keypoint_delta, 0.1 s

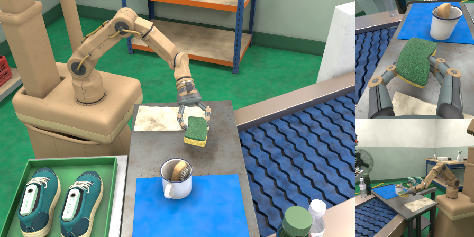R 31 789 880, 22 51 -83, -97 4 -23, 51, tips 0 -35 122, 10 32 123, -10 30 124. Camera 1586, -2 65 76, 100 3 0

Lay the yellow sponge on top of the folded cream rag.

R477501544479499494512497503t500510499i500492499m500492498
